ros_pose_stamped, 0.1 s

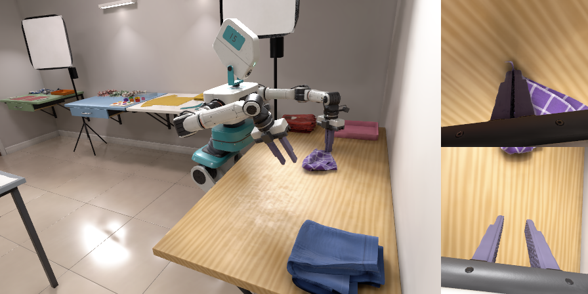R 527 -404 919, 36 34 -87, 93 -2 37, 37. L 571 37 794, 0 -1 -100, 86 -50 1, 2. Base. Camera 862 -1292 1369, -54 75 -38, 83 56 -8
right_pose: {position: {x: 0.5269, y: -0.4042, z: 0.9189}, orientation: {x: 0.668, y: 0.699, z: 0.255, w: 0.012}}
right_gripper: {position: 0.0373}
left_pose: {position: {x: 0.5705, y: 0.0371, z: 0.7938}, orientation: {x: 0.867, y: 0.498, z: -0.001, w: 0.004}}
left_gripper: {position: 0.0022}
base: {forward: 0.0000, left: 0.0000, turn_left: 0.000}

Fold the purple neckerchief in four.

right_pose: {position: {x: 0.5275, y: -0.4041, z: 0.9188}, orientation: {x: 0.668, y: 0.699, z: 0.255, w: 0.012}}
left_pose: {position: {x: 0.5704, y: 0.0357, z: 0.8098}, orientation: {x: 0.867, y: 0.498, z: 0.006, w: 0.011}}
left_gripper: {position: 0.0023}
base: {forward: 0.0000, left: 0.0001, turn_left: 0.000}
